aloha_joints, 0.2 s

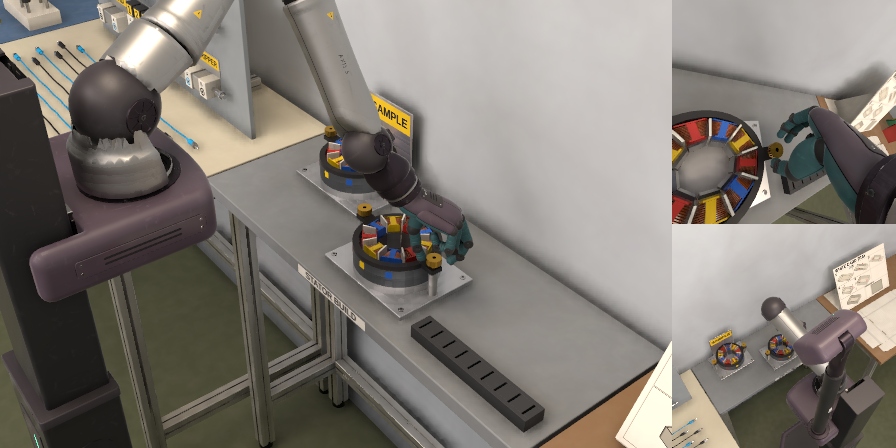R joints -14 62 -33 115 -11 -23 53, 492 -153 947, -1 -1 -100, 79 -61 0, 32, tips 15 23 124, 24 70 125, 6 70 125, -10 40 66, -22 39 60. Torso joints 881. Base. Camera -268 -969 1806, 46 67 -58, 81 -58 -2
[-0.242, 1.082, -0.571, 2.013, -0.191, -0.393, 0.924, 0.34, 0.015, 0.023, 0.124, 0.024, 0.070, 0.125, 0.006, 0.070, 0.125, -0.010, 0.040, 0.066, -0.022, 0.039, 0.060, 0.881, 0.000, 0.000, 0.000]

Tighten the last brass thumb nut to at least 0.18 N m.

[0.010, 1.063, -0.523, 1.986, -0.803, -0.756, 0.736, 0.34, 0.015, 0.023, 0.124, 0.024, 0.070, 0.126, 0.006, 0.070, 0.125, -0.010, 0.040, 0.066, -0.021, 0.039, 0.060, 0.880, 0.000, 0.000, 0.000]
